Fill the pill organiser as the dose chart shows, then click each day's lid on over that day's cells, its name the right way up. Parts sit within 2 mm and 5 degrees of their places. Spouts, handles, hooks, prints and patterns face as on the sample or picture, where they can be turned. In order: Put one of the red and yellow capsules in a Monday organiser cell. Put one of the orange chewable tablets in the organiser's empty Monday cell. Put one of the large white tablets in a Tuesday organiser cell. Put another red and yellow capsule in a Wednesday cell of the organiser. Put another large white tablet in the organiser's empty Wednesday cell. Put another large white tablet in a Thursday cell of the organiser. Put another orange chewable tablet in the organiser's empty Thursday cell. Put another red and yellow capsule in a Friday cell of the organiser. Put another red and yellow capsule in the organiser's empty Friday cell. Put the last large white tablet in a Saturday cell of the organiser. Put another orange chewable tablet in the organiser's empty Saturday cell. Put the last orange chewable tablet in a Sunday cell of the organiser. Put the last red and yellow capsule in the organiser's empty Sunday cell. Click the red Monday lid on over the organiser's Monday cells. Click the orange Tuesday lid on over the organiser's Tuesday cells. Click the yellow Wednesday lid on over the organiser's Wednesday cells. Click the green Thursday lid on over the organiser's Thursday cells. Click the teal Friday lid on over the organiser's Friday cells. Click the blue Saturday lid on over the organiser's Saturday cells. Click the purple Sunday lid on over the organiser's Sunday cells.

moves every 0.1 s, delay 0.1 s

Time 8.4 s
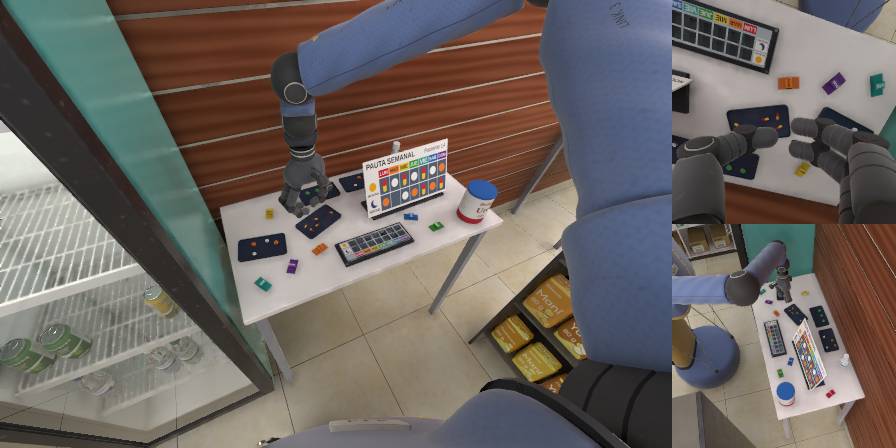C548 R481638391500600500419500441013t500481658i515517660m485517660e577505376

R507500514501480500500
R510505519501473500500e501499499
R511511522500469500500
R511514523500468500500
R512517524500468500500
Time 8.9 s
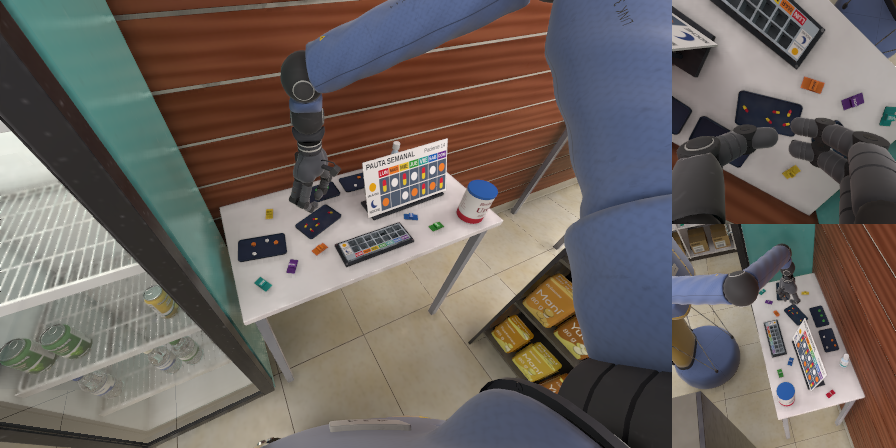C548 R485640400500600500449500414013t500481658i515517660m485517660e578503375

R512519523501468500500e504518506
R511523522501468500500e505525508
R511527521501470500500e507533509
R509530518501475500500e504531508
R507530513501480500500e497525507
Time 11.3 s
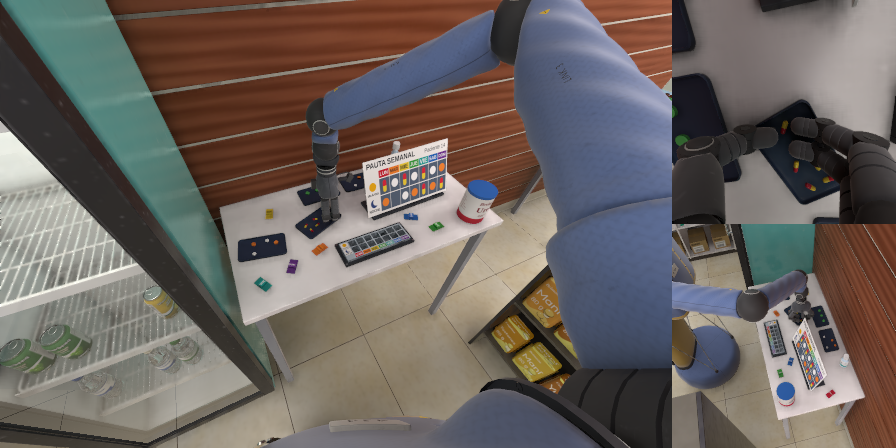C548 R494670417500600500520500402013t500481658i515517660m485517660e579525381

R499502499
hold
Rt500500501
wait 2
R499499499
R499497499t500504501i500496501m500496501
Rt500505500i500495500m500495500
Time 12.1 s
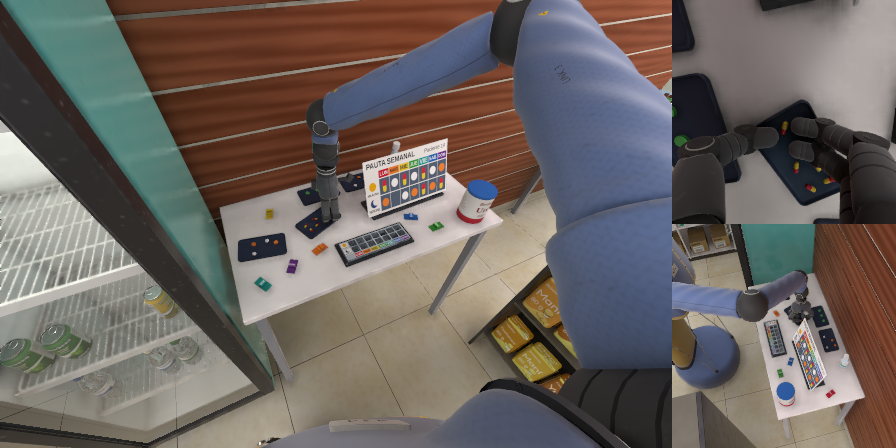C548 R494670417500600500520500402013t500482659i515517660m485517660e578526381

Rt500505500i500495500m500495500
Rt500504500i500495500m500494500
Rt500504500i500495500m500495500
Rt500504500i500495500m500495500
Rt500500499i500499499m500499499
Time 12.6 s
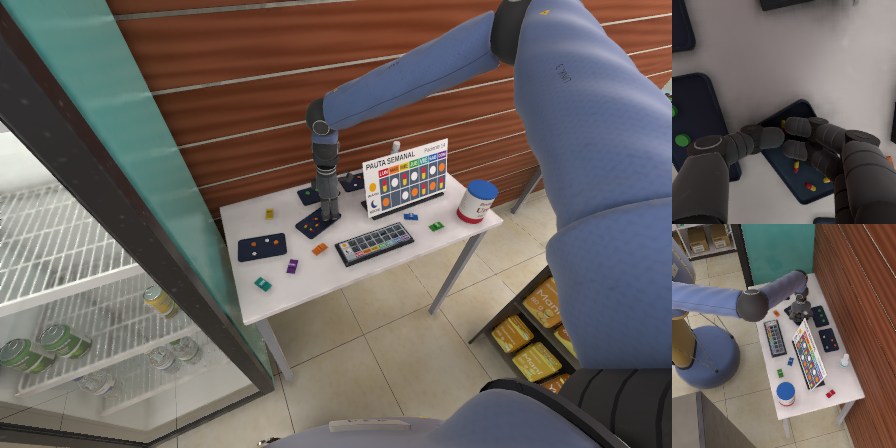C548 R494670417500600500520500402000t500489659i515509660m485509660e579526381

Rt500502498i500498498m500498498
R500498499
R500497499m500498499
R499495499m500499500
R499492498
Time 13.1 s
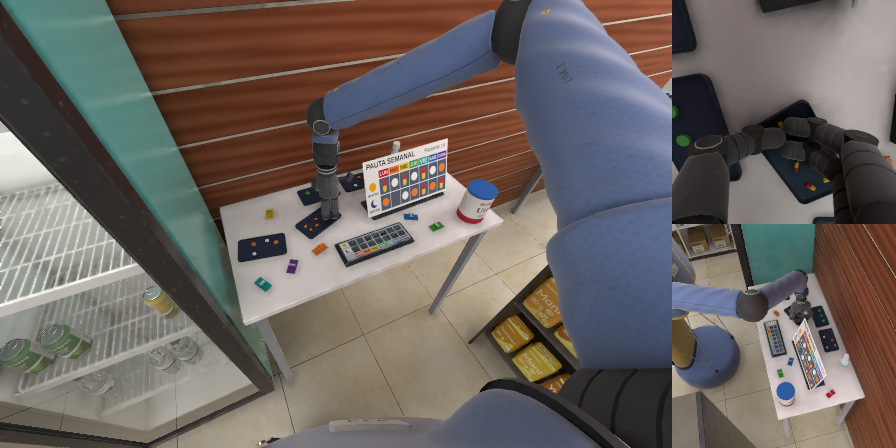C548 R494669417500600500520500402000t500490658i515508659m485506659e579525381

R499490498
R500493499
hold
hold
hold
R502494493
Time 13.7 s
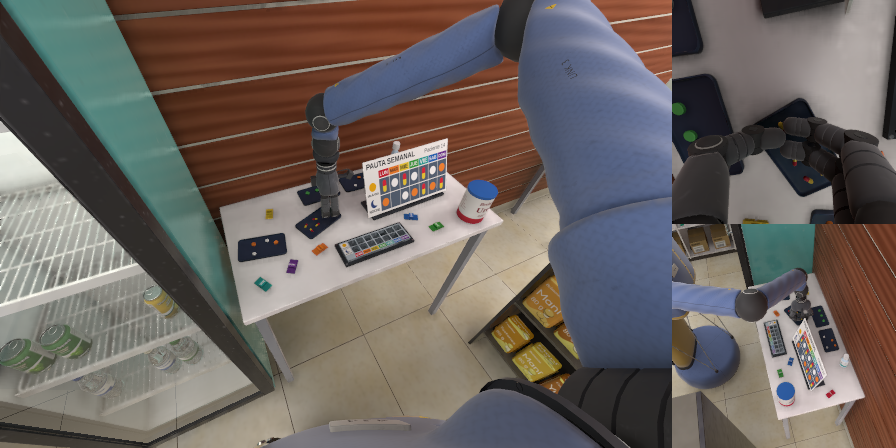C548 R494667417500600500520500402000t500490658i515508659m485506659e579524381

R507489484
R513487471e519490494
R519489461500501500500e525490492
R522493454e527495492
R523495453e528499492
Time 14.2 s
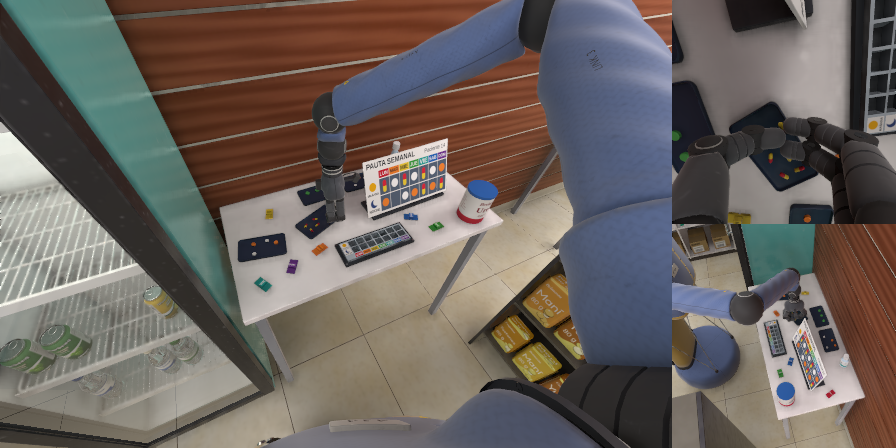C548 R499663406500600501519501402000t500490658i515508659m485506659e588519378

R521498456i500498500e526500492
R518501461e521501493
R514504470e516506496
R509505479e514516499
R504504489e513520500
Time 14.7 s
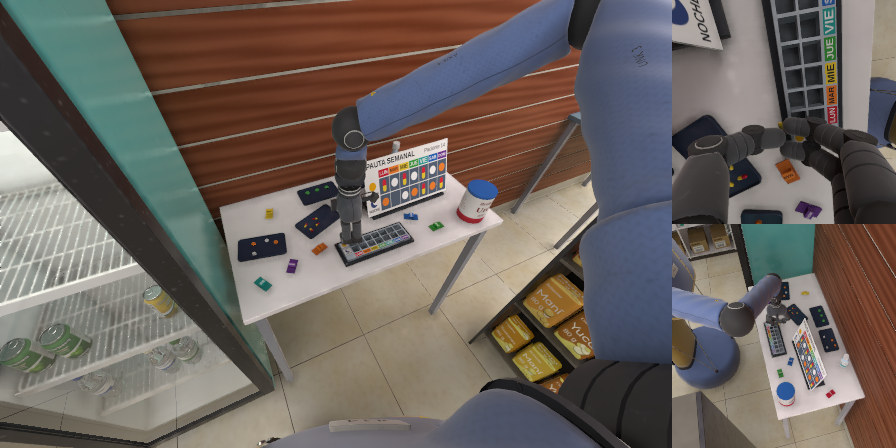C548 R510663385500600501519501402000t500490658i515508660m485506659e600518374

R501503495e507518501
Re503510501
hold
hold
hold
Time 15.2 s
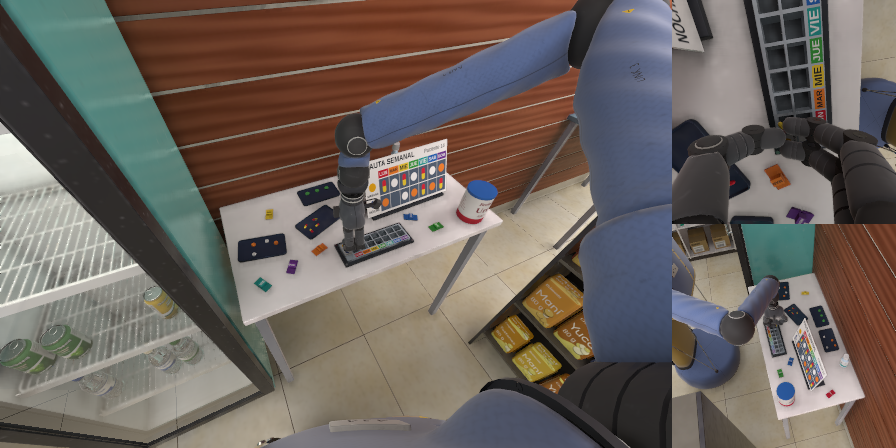C548 R511665382500600500519500402000t500490658i515508660m485506659e604525374

R501501498
R502504497
R501504497
R499502498
R499500499t500501500i500499500
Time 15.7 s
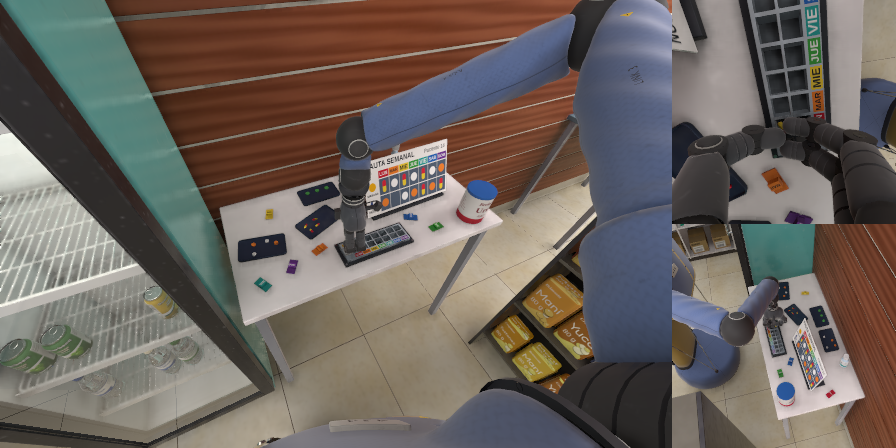C548 R512667381500600500519500402000t500490658i515508660m485506659e604526374

Rt500499500i500501500m500501500
Rt500498500i500502500m500503500
Rt500496500i500504500m500504500
Rt500495500i500505500m500505500
Rt500494500i500507500m500508501
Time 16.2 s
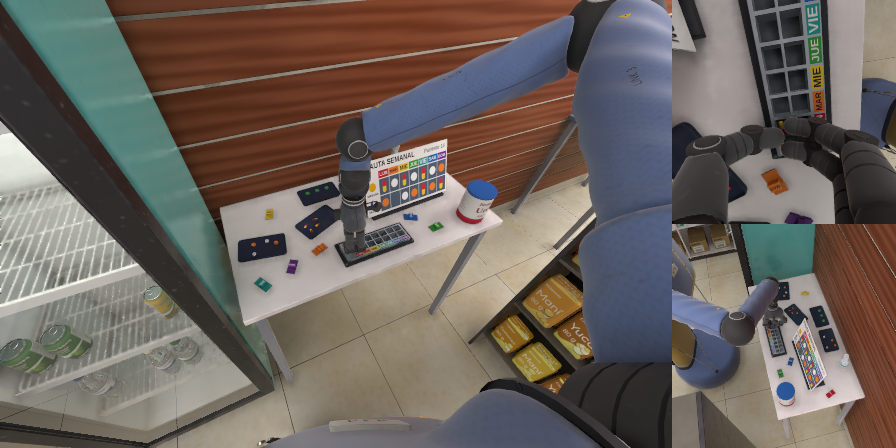C548 R512667381500600500519500402000t500488658i515510660m485508659e604526374

hold
hold
Rt500499500
Ri500501500m500501500
hold
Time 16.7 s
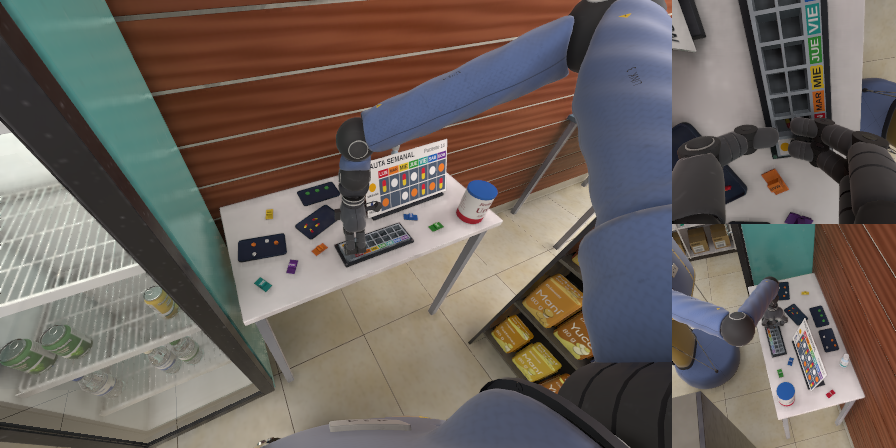C548 R512667381500600500519500402012t500482658i515516660m485516660e604526374

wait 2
R492495499500504500500
R483492499500509500500
R472492499500516499500
R461494499500522500500
R455496499500525500500e462506512
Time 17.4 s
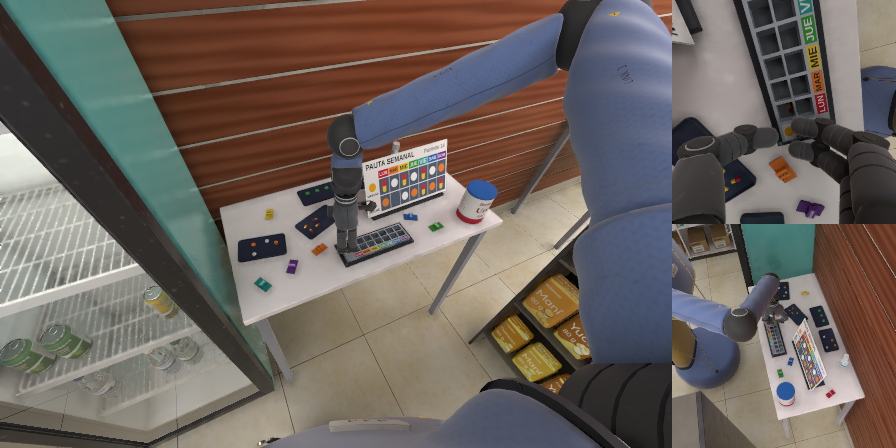C548 R505665381500600500505500400012t500482658i515517660m485517660e598526377

R454497499500527500500e459505511
R453497499501528500500
R453498498501528500500
R453498499500527500500
R453499499500527501500e461512506
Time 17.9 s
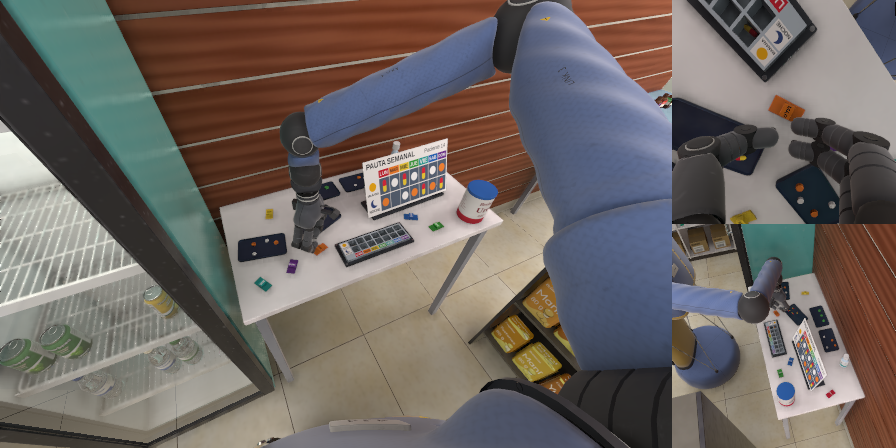C548 R480663381501600500456500410013t500482658i515517660m485517660e576529382

R453500499501528501500e462513505
R454501499501528500500e461515504
R453501499500527500500e459514502
R454502499500527501500e462516501
R458503499501525501500e465516500
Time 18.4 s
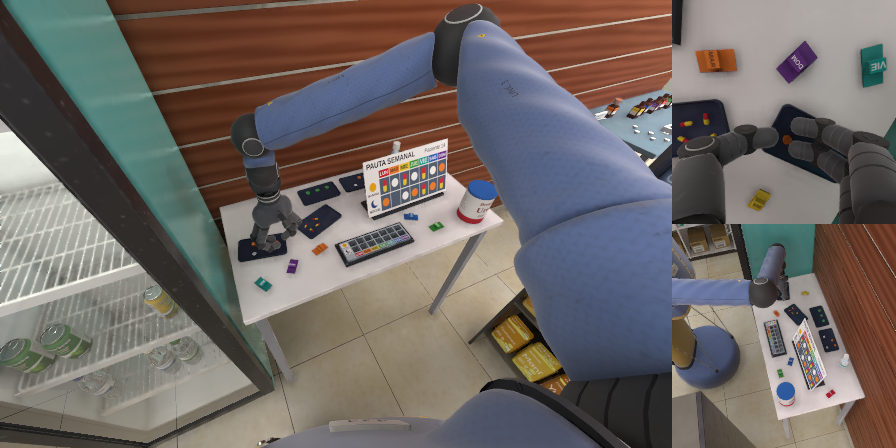C548 R455664381501600500417500445013t500482658i515517660m485517660e553536385

R463504499501522500500e467514499
R471505498500517500500e470503497
R480504499500512501500e476493496
R489502499501506501500e489494498
R496501499
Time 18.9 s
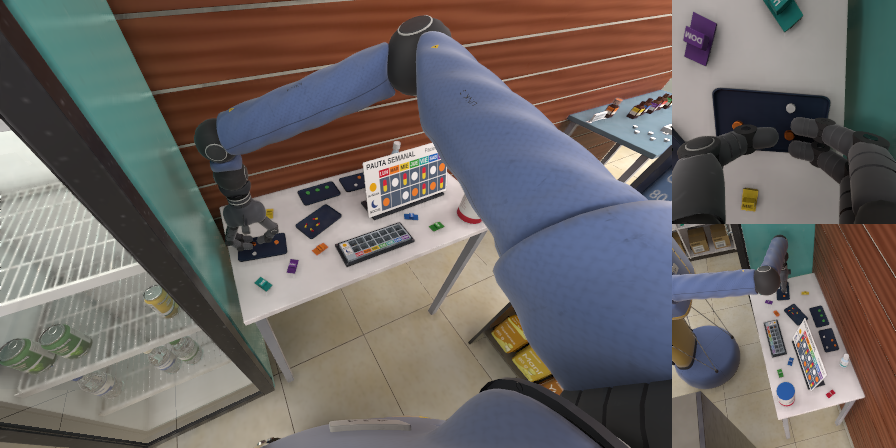C548 R438667381501600499402500479013t500482658i515517660m485517660e536538384

hold
R500500499500500500500
R499499499
hold
hold
